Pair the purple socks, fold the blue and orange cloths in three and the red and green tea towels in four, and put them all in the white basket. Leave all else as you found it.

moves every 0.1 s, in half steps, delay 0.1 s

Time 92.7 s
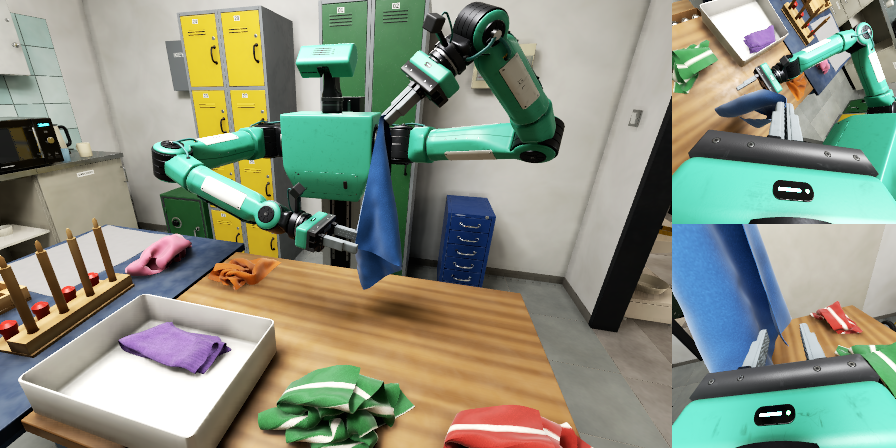C522 R513571404591514461460500408046e387539474 L524509416430571507468459585002e626522456

hold
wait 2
R498498503
hold
R498496503
R498496503
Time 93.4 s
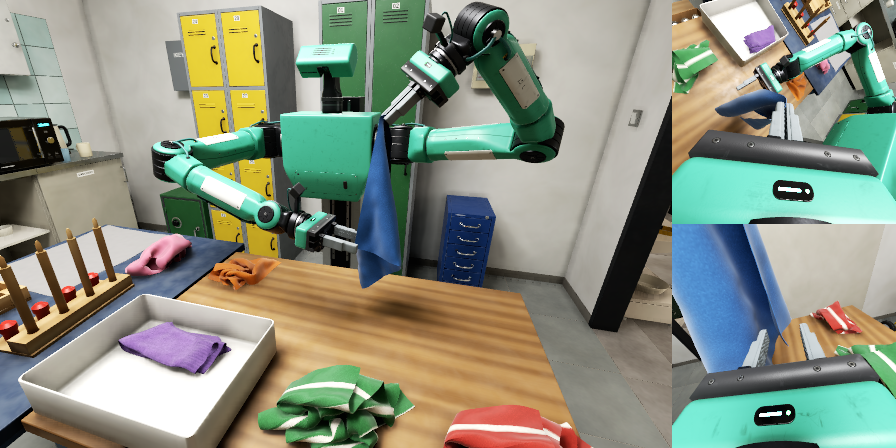C522 R513571404591514461460500408046e387539474 L524509416430571507468459585002e626522456

hold
hold
hold
hold
hold
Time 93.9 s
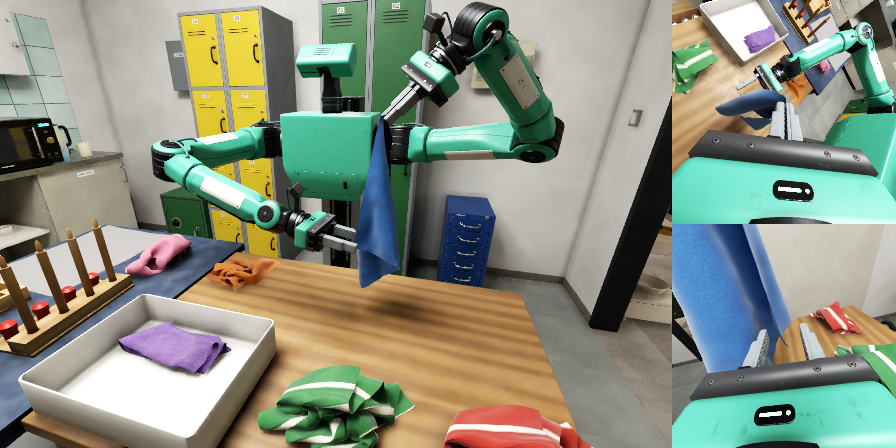C522 R513571404591514461460500408046e387538474 L524509416430571507468459585002e626522456

hold
hold
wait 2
R499498504500500500460
R499498504500500500460
R498498503500500500466
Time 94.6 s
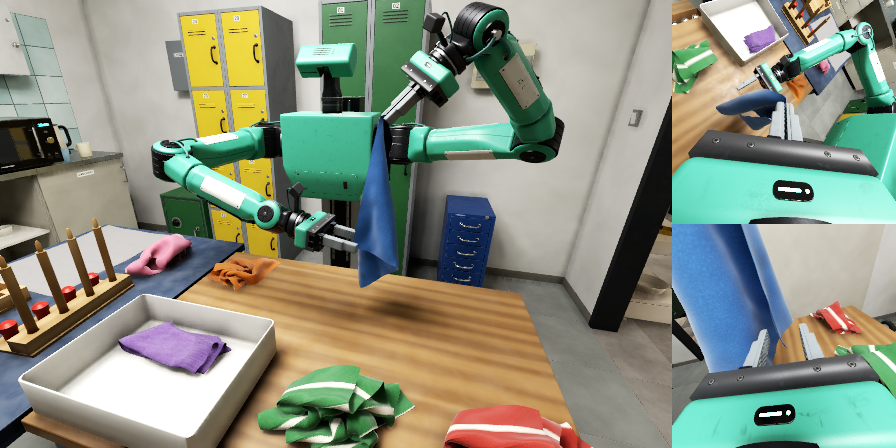C522 R513571404591514461460500408023e387538474 L524509416430571507468459585002e626522456

hold
hold
hold
hold
hold
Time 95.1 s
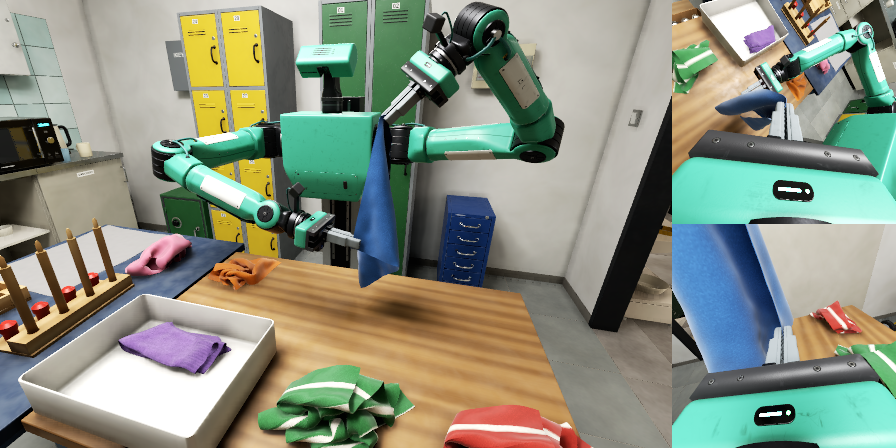C522 R513571404591514461460500408002e387538474 L524509416430571507468459585002e626522456

hold
hold
hold
hold
hold
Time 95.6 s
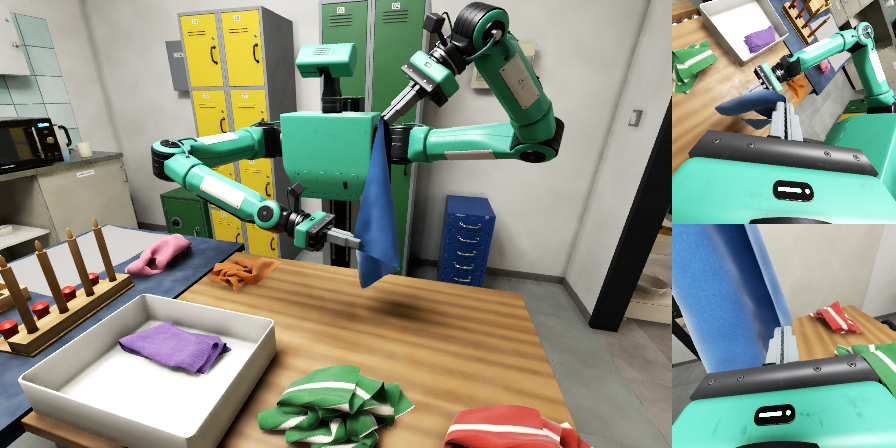C522 R513571404591514461460500408002e387538474 L524509416430571507468459585002e626522456

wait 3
R496496499499502504500 L497500501496502499500
R488494496499506509500 L497502498493504500500
R481492492499510512500 L499506494488508499500
R475492490499512516500 L500508490487508498500
R470488487499514519500 L499510487484510499500
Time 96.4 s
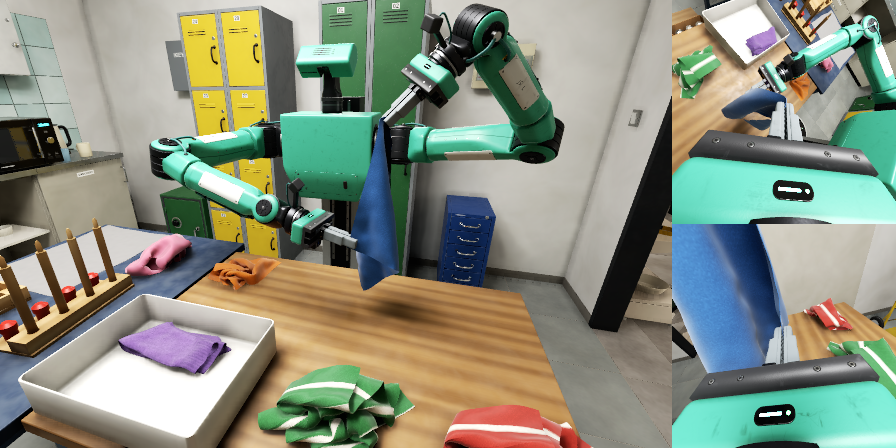C522 R510570403588520456456497410002e385537474 L524510415430571506471465589002e626522456

R469486486498516520500 L497512486482510498500
R467484487497516522500e491478506 L497512483481510499500e497498498
R465484488499518523500e494470505 L497512483481510499500e498500499
R464482489500518522500 L499514484481510499500
R464482492498518520500 L499516484480510498500
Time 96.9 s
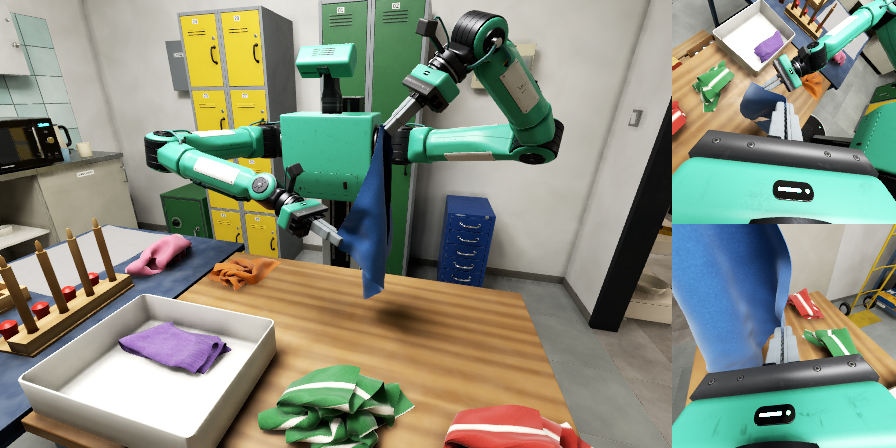C522 R501567398575535444445486418002e382532477 L524514410431573501480480596002e626523455

R463482494497516522500 L497514483480510498500
R462482496499516523500 L497514483482510498500
R461482497501514523500 L497516483481512496500
R463482501503512524500e506428509 L495518482480514494500
R462480503503510527500 L494518481480514494500
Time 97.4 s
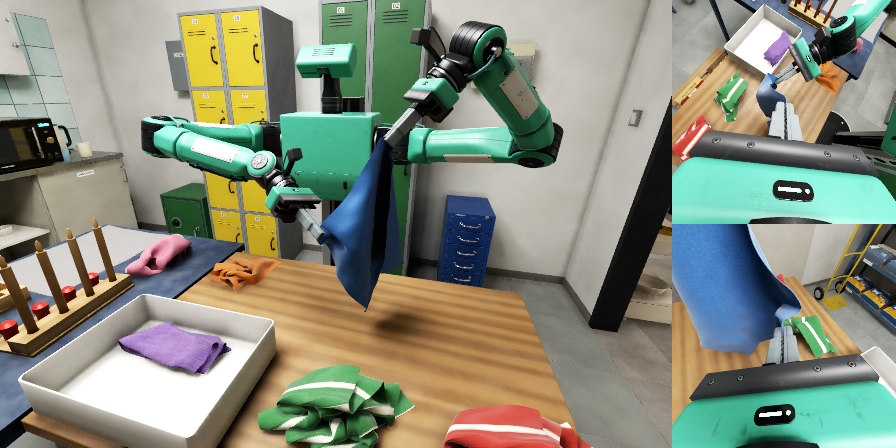C522 R491562396558548434438473426002e380523479 L523519404433574495490497599002e626525455

R459480503505508528500 L494520481478514492500
R456480504506508526500 L494520481477512491500
R456478504506508526500 L489520480478514490500
R455478505506506526500e513440516 L488522479480514491500
R456478504506506526500 L488522479480514491500
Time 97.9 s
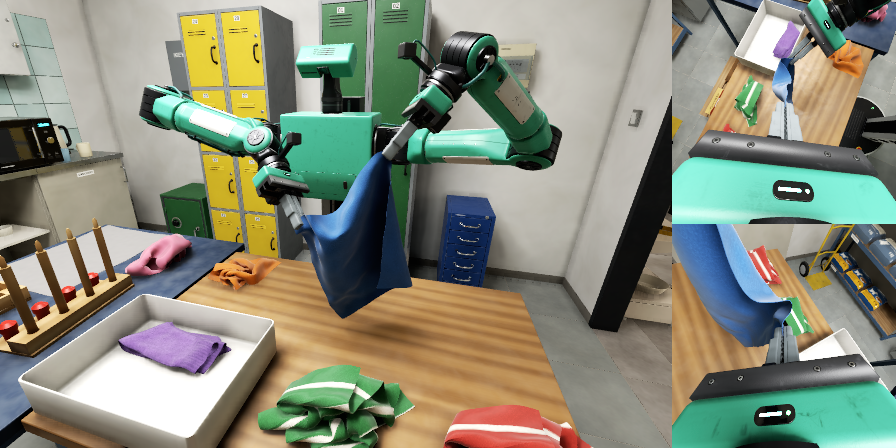C522 R480557396539563433441462429002e382504483 L522525398438577489503516599002e623526452

R459476503506508526500 L489520480478514492500
R459476506506506526500 L491520482478514492500
R461478507510502524500 L490520483481514489500
R464478507514496522500 L490520483482514488500
R465478508515494520500 L489520485484514489500
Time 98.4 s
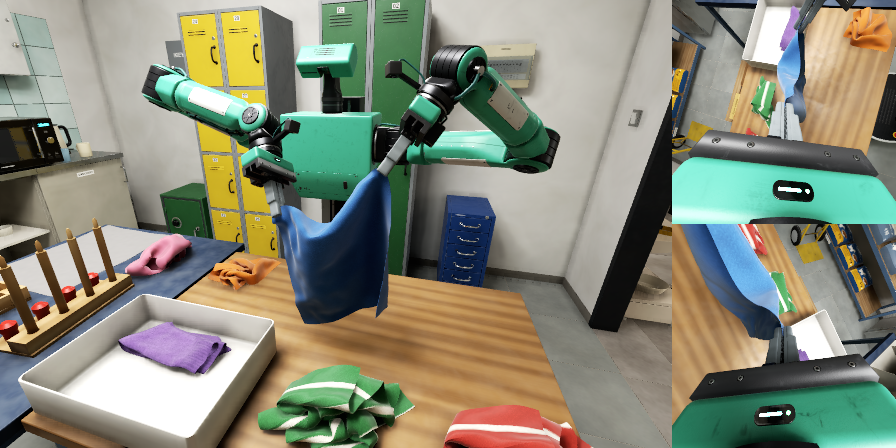C522 R470551397521575437448454428002e385492487 L519531393442580483518533593002e621527450

R466478511517492521500 L490520483484514489500
R467476513517492521500 L491520484485514487500
R468476512518492520500 L490520486485514487500
R468478514518492520500 L490520486485516487500
R469478513516492519500e517484500 L489518485484516489500e485496490
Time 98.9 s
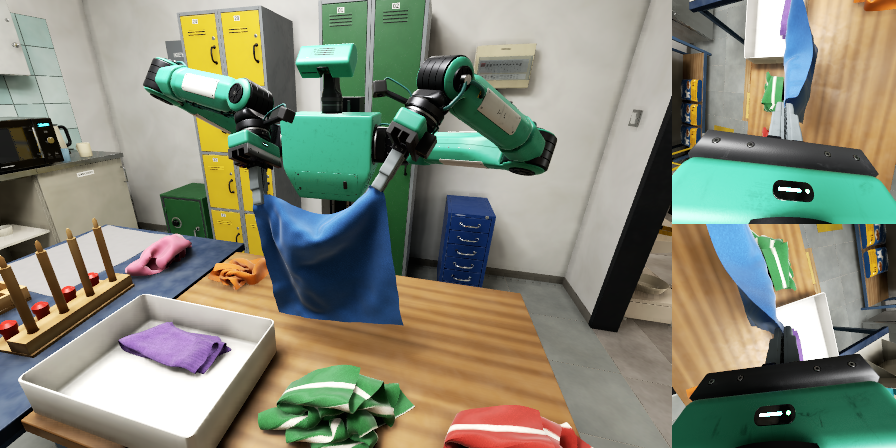C522 R461546399510587451462458418002e387488488 L517537388449583479534543584002e617528447

R472480512515494517500e517484500 L489516488485512490500
R478482511511496515500 L491512492487510491500
R483486510509496511500 L493508495490508493500
R488490506507496507500 L495506497493506495500
R494494505
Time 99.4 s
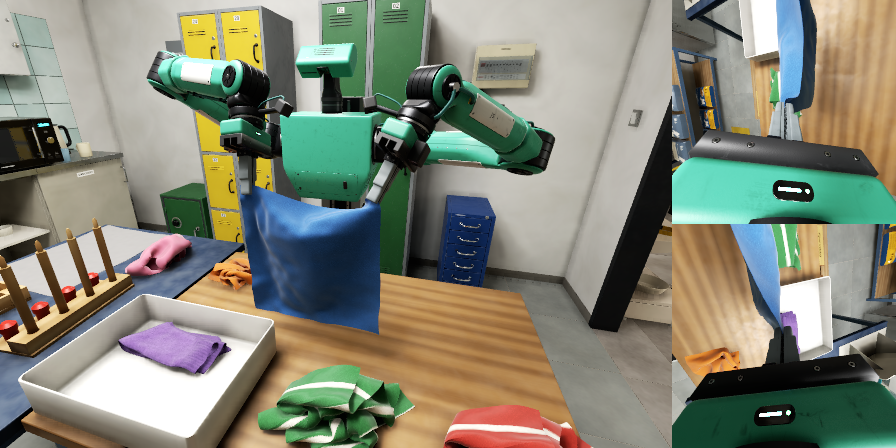C522 R455542401500592462471464411002e390484489 L515541384453585475546548575002e614528445

hold
hold
R498498503
hold
hold
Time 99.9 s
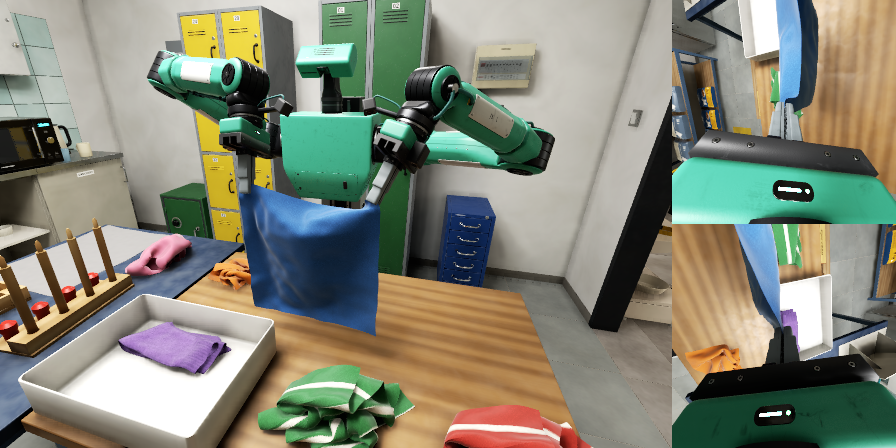C522 R455541401500593463472464411002e390484489 L515541384453585474547548574002e614528445

hold
hold
hold
hold
hold
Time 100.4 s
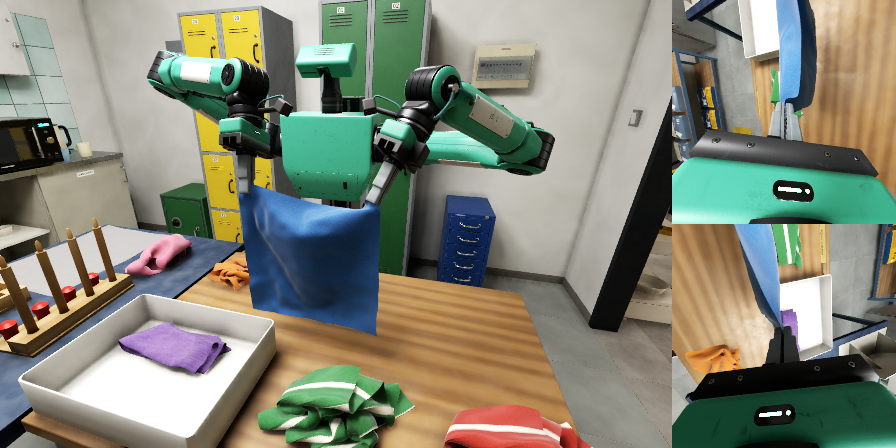C522 R455541401500593463472464411002e390484489 L515541384453585474547548574002e614528445

hold
hold
hold
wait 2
R498508503 L498506503503498499500
R495518504 L498518503507494500500
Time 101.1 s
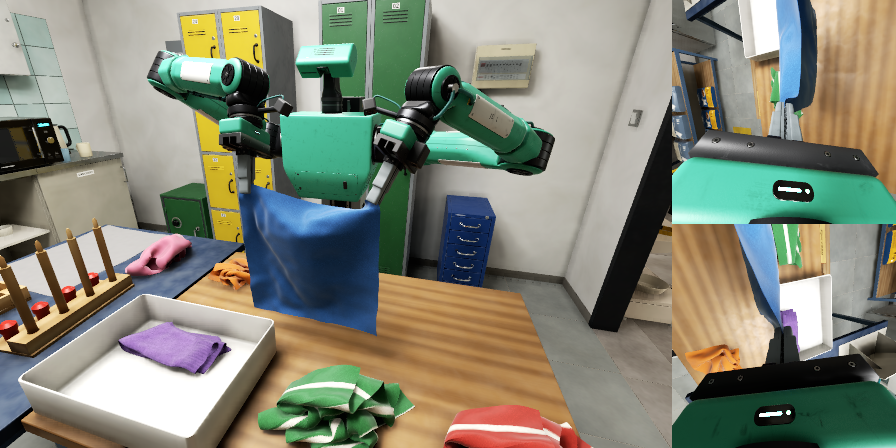C522 R455541401500593463472464411002e390484489 L515541384453585474547548574002e614528445

R494532505502498501500 L499532504512488501500
R495540507503498502500 L501542506513484502500
R498548511 L502548508515484503500
R500552514502498501500 L504552512515486503500
R501550523 L505550521509490501500
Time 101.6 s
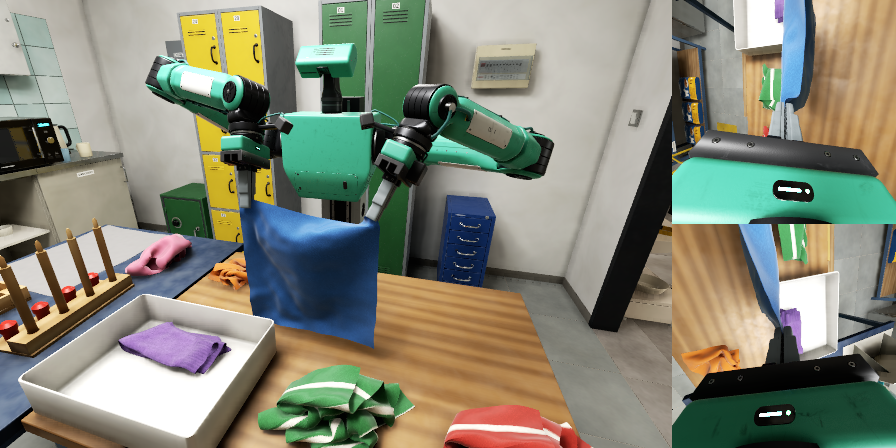C522 R454551402499593464473465410002e389487487 L515551385455587478538541583002e615531445

R505548532 L507546532503496499500
R508542537501500498500 L508542537
R510542538e497506498 L510542538503500499500
R512542540503500499500 L509542540
R510542541504500501500 L510542541504500498500
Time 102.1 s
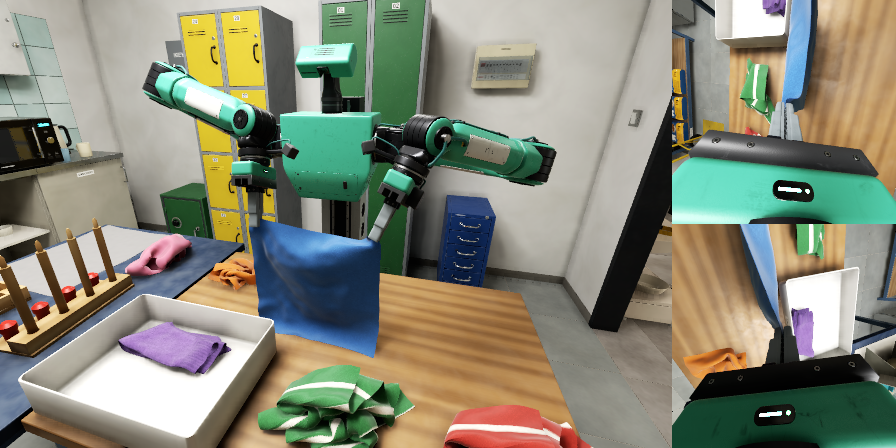C522 R456564410499594465473466410002e387490487 L517563392455587480534537587002e620536449

R509542543506500499500 L510540541504502498500e520504516
R509540543504500498500e495516497 L510538541506500499500e519506518
R511538544504500498500e497510493 L511538544506500499500
R511536544504500498500e500506493 L511538544504500498500
R513540545506500499500 L513538545504500498500
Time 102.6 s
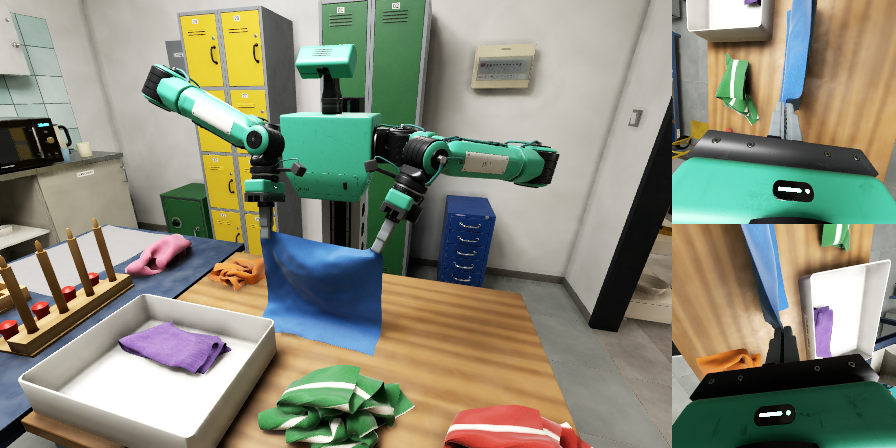C522 R459575420500595468473469409002e386492486 L520575402456588484534533588002e626539455

R511538544506498499500 L511536544506500499500
R511536544 L511536544506500499500
R511536547504500498500 L511536547506500499500
R513536548509500497500 L513536548508500496500
R512536550512500496500 L513536548511500495500
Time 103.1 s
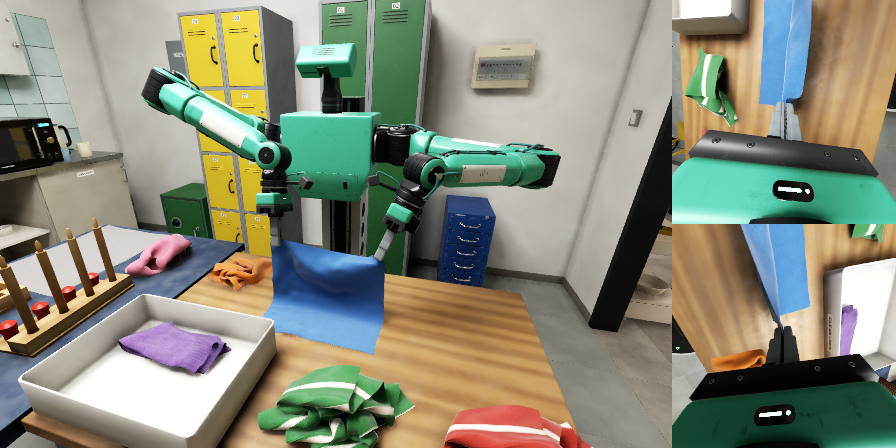C522 R462585431501596472473473408002e386494485 L524585414457589487534529589002e632541461

R513536548514500497500 L511536547513500495500
R512536550515500496500 L512534550515500496500
R514534551515500496500e502520489 L514534551515502496500
R512532550513500495500e501518491 L514534551515502496500
R514532551513500495500 L514532551513500495500
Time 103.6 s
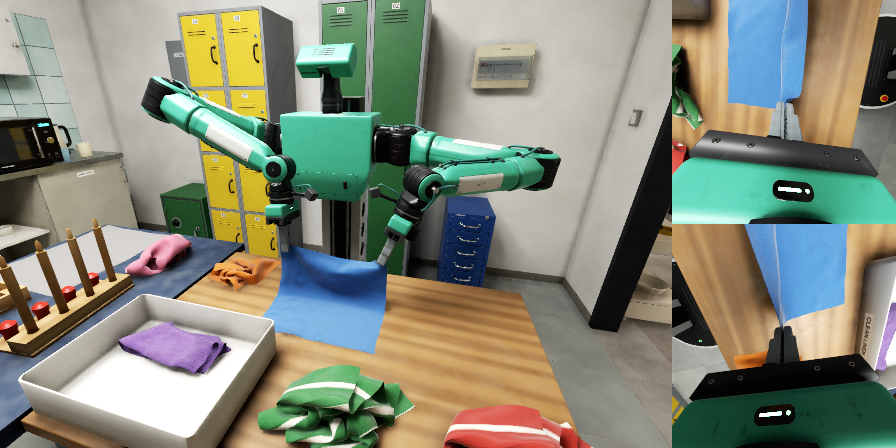C522 R466595444504599484472486405002e386499482 L527595426461592498535517592002e635543464

R512532550513500495500 L512530550512500496500
R511526544512500496500 L511526544512500496500
R510520538509500497500 L511522537509500497500
R507516529508500498500 L507516529507500497500
R505512521506500499500 L504510522506500499500
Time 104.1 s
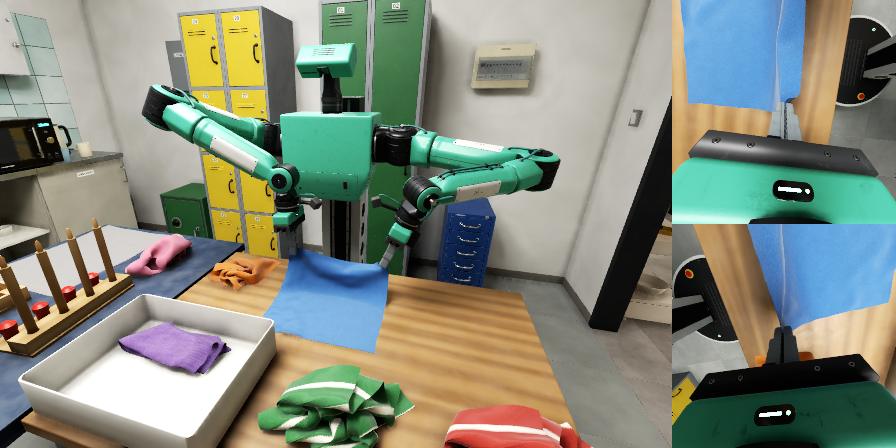C522 R469603456508600495472497404002e386505480 L531603438464593508536506593002e637545468

R502506511 L501504513504500498500
hold
L499498502
hold
hold
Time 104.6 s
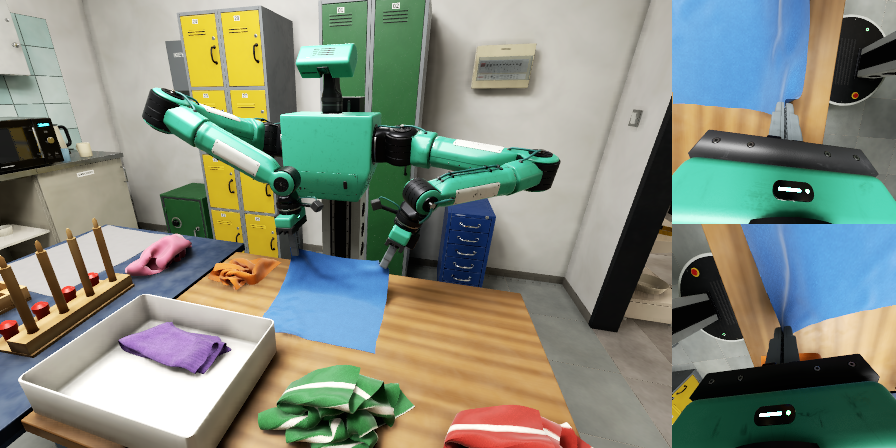C522 R470605458508600497472500404002e386506479 L532605440465593511536503593002e638545468

hold
L499498502
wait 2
R497498498503500499500 L499498494504498501500
R494498491506500499500 L499498487507496500500
R490500483510500500500 L496500478512494501500
R487502477513500499500 L495502472514492500500
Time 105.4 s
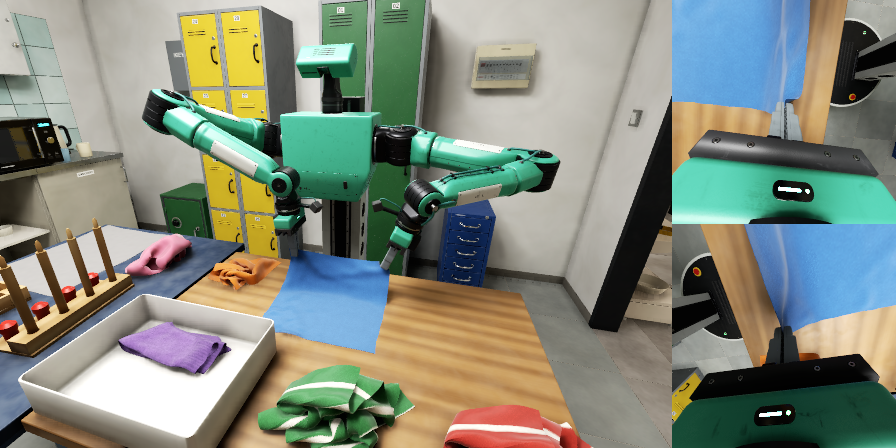C522 R470605457508600500472502404002e386507479 L532605438464592513534500594002e637545468

R486504471516500499500 L493504468519492501500e479504474
R484506470517500497500 L492504465520492502500e476504471
R486506468518500495500 L492506463521494498500
R488508468521500495500 L491508464522496496500
R488512468521498495500 L489510466522498493500
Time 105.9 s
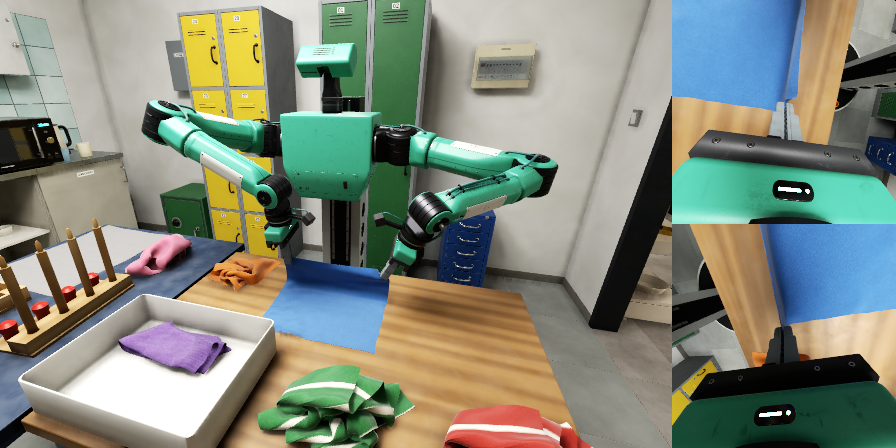C522 R466606448511598515472518406002e384514478 L530606429463589528528482594002e632547461

R488516468522498493500 L488514468522500493500
R489518470522500493500 L489516470522500493500
R490520472523500494500 L489520473522500493500
R491524474521500495500 L490524476520500492500
R493528475518500495500 L490528476517500492500
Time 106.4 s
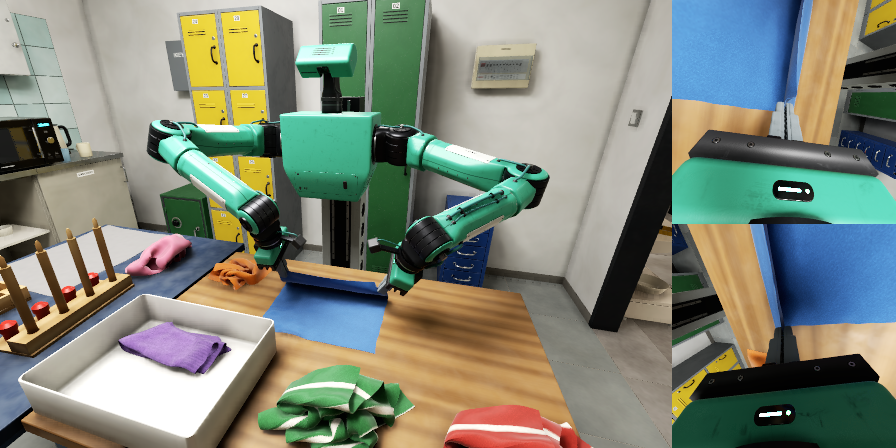C522 R464611439516592536474539411002e387525474 L527611420468583546526462589002e621551451

R490530479515500496500 L491530477516500494500
R492532483513500495500e525540485 L494530481515500496500e459516474
R495530487512500496500e523536487 L495528487512498496500e466512479
R497526491509500497500e522534489 L497524491509498497500
R496520495507500497500e518524491 L496518495507500497500
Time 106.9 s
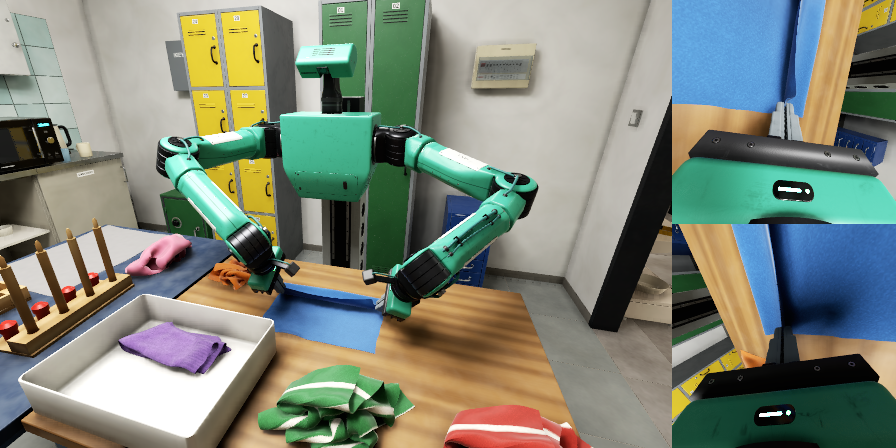C522 R462620434519586548476551418002e392536471 L526620414471577557524448582002e611555444

R497514498506500499500e513522495 L498514499504500498500
Re511516495 L497506501
L499502502501500498500
hold
hold
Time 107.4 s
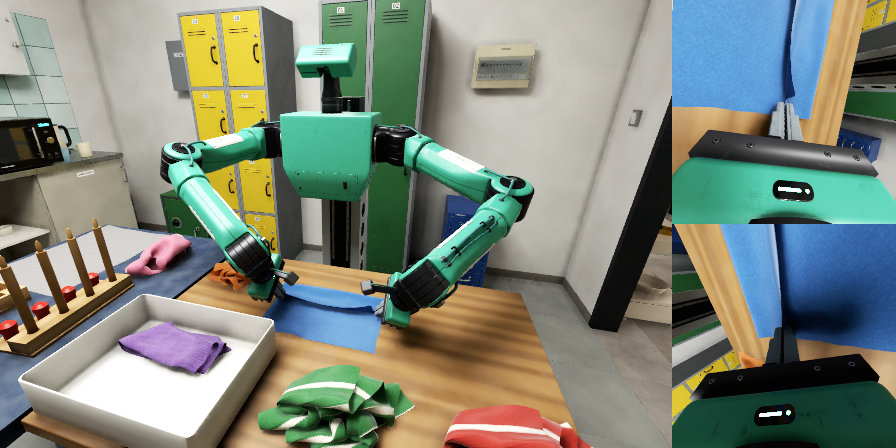C522 R462622433520584551476554419002e394540470 L525622413472576559523445581002e608557443

hold
R498496499501500498520 L498494499500500500520
R495492497 L498492496
R496492495 L496490495
R496492495 L496492495
R499494497
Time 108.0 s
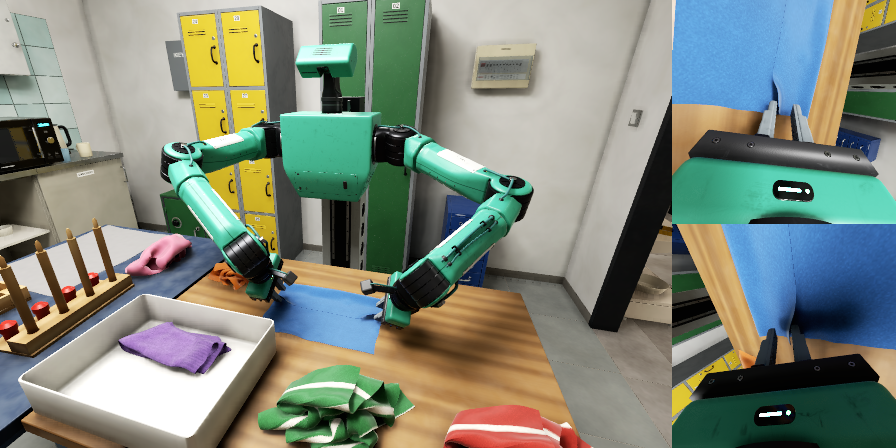C522 R461622432520584551477555420022e395540470 L525622412472575559523445581022e607557442

hold
hold
hold
R496494495494500501510 L497494493496502499510
R493490485491500503500 L496488485489504498500
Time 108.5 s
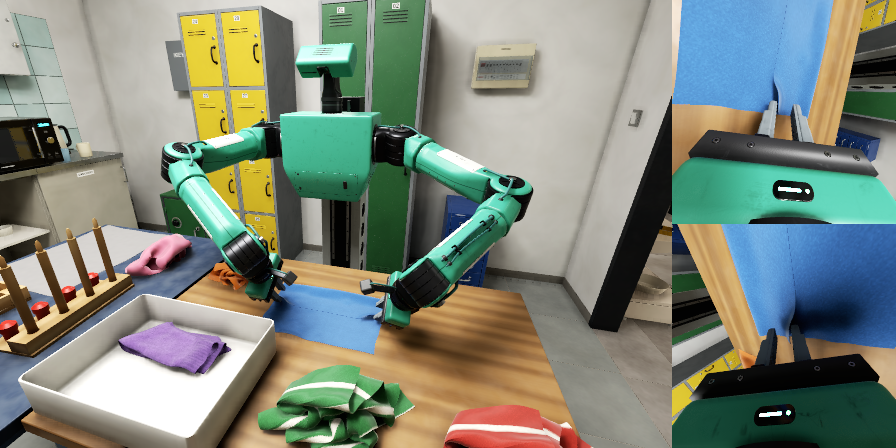C522 R461621431520584551477555419022e395539470 L525621412472576559523445581022e607557442

R490484476488502504500 L492482473483506496500
R489482470484500506500 L489480466480506494500
R486480464478500507500 L487480462475506490500
R488482460477500509500 L488482460472506488500
R487484459476500510500 L486484461469508488500
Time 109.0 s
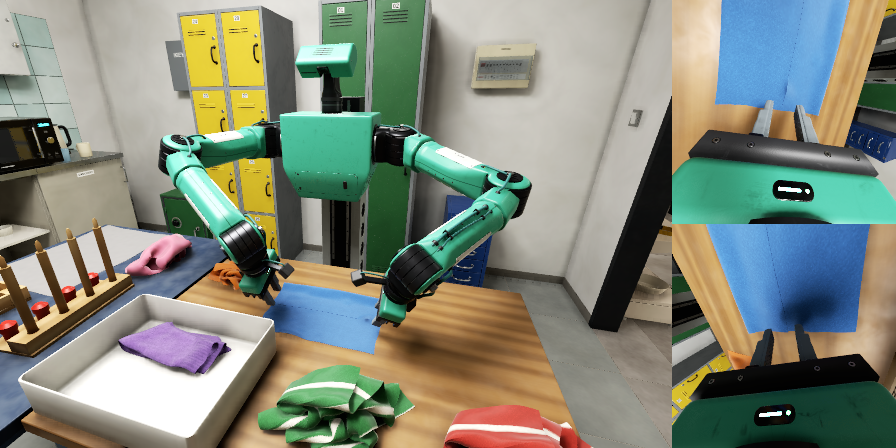C522 R458617422515592536474539412032e395533470 L523617402481588544525461589032e603552439

R487486459478498511500 L484484463470508487500
R486488461478498511500e516474494 L485486465470506487500
R486490464478498511500 L484488467470506487500e476478486
R488494465477500509500 L484496470470506487500e477478487
R488504468477500509500 L486504471472504488500
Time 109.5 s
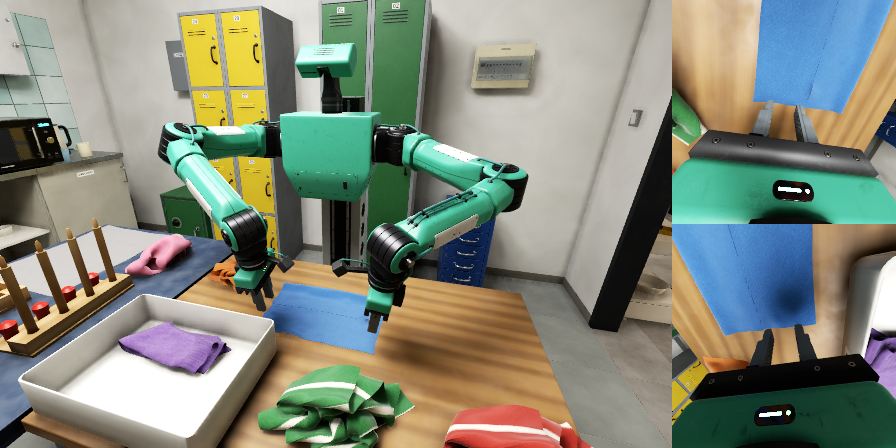C522 R455614411506598516472517405032e397526469 L519614392494598520527483595032e598546435

R491518474483500508500 L489518478478502490500
R495526482487500505500 L490526486484502491500
R497526491492500502500 L496526492488502492500
R498518496494500501500 L496518495491500496500
R498508499 L497508501
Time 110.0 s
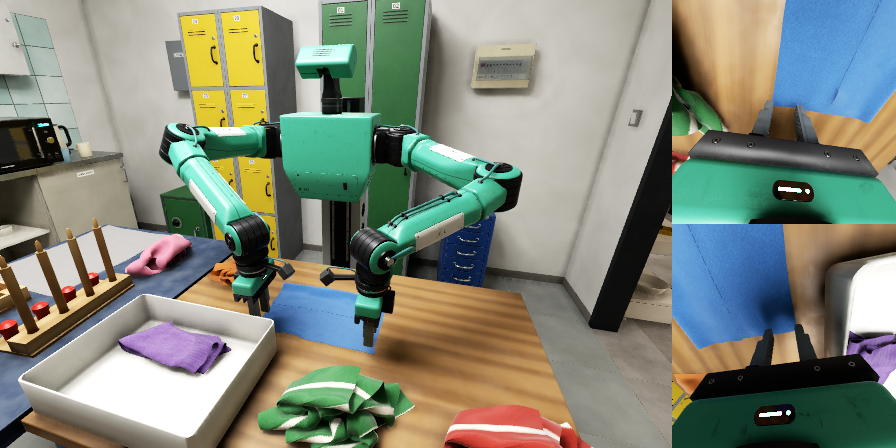C522 R454620406502600506472506404032e398527469 L517620388501600506528493596032e594546434

hold
hold
hold
R499502502 L499502502
R499506502 L498506499
R500512500 L499510497
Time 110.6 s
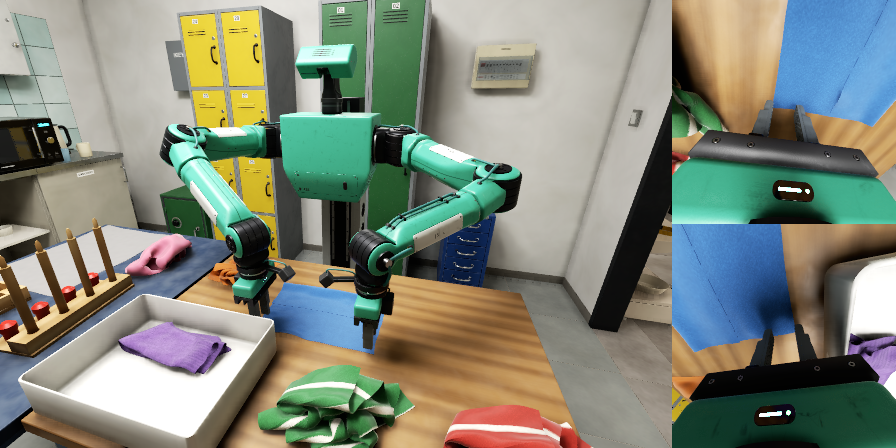C522 R454621405501600505472506404032e399528468 L517621388501600505528495596032e594547434

R501516498 L498514496
R503516499 L498514496
R503514499 L499514497
R502510501 L501510498
R502508501 L500506500
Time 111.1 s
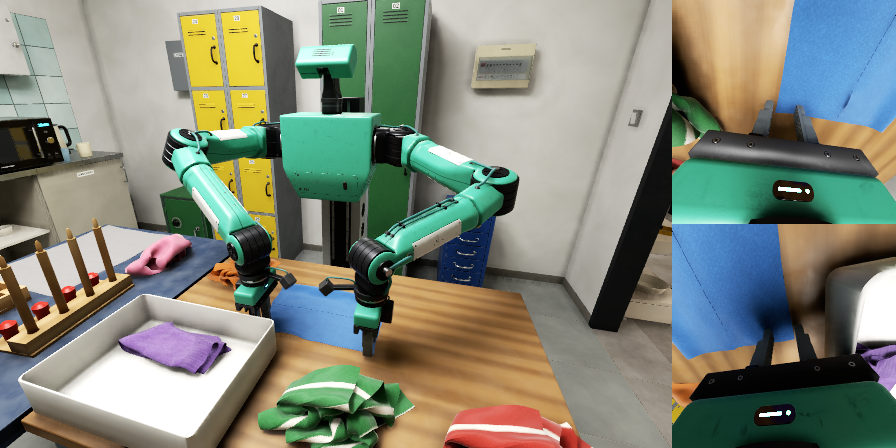C522 R455625405501600505472506404032e400531467 L517625386501600505528495596032e593549433

hold
L499502502
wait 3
L499504502
hold
hold
R503506507501500498490 L501504506501500498490
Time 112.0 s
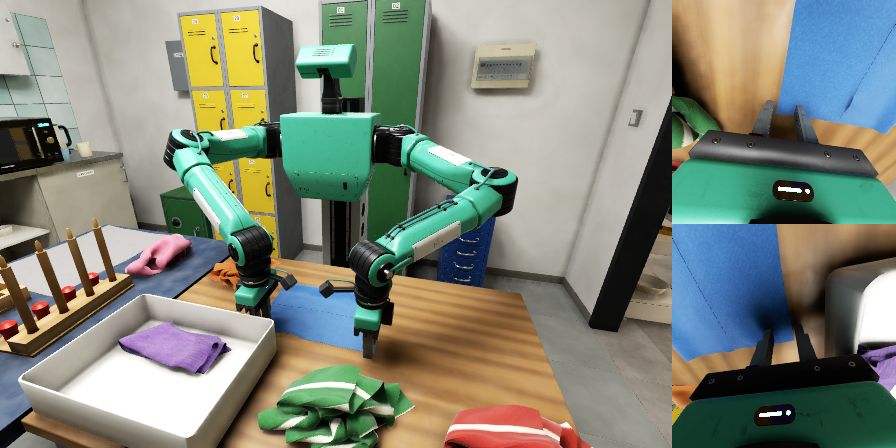C522 R455625404501600505472505404032e401531467 L517626386501600505528495596032e593550433

R504506512 L502504511
L502504511501500498497
hold
hold
hold
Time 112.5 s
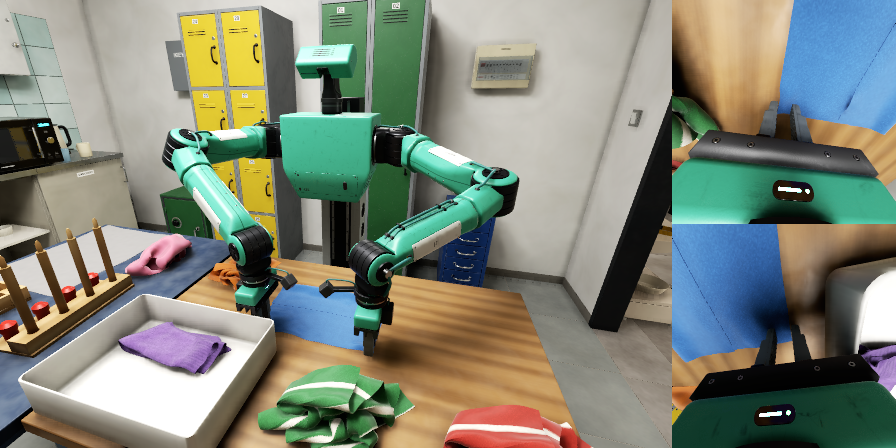C522 R455625405501600504471504404022e400531467 L517626386502600504527495596019e593550434

hold
hold
R504504515503500499490 L502504511503502499492
R505504518 L504502515
R504504515 L504502512500500500500
R500504507501500498497 L501504506
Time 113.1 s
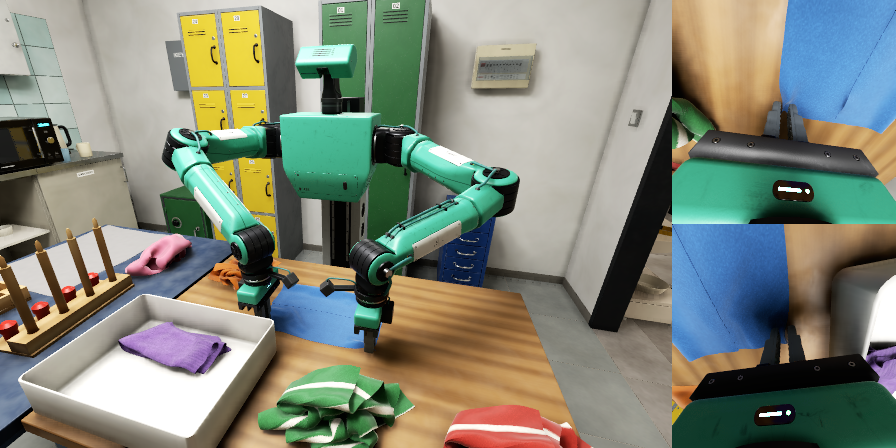C522 R456625407501600505472505404012e400530468 L517626388502600505528495596011e594550434

hold
R499504502500500500503
hold
hold
R499498502 L499498502
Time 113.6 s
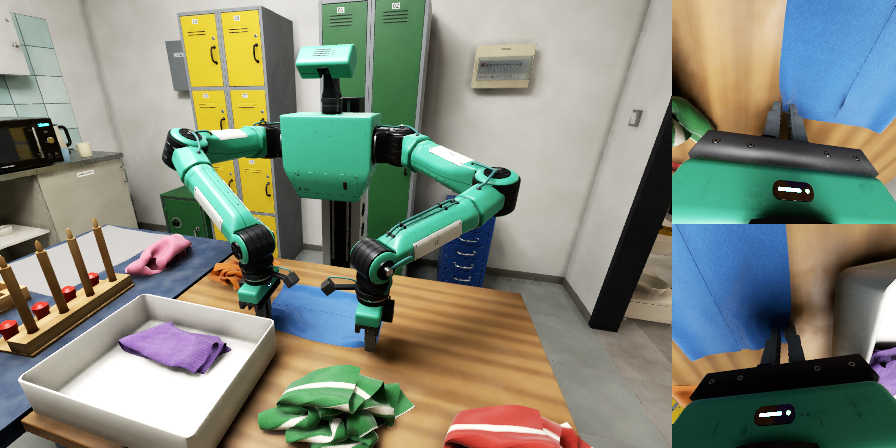C522 R456625407501600505472505404011e400530468 L518626388501600505528495596011e594550434

hold
hold
hold
hold
R499500504500500500494 L499500504500500500494
R500502507500500500494 L500502507500500500494
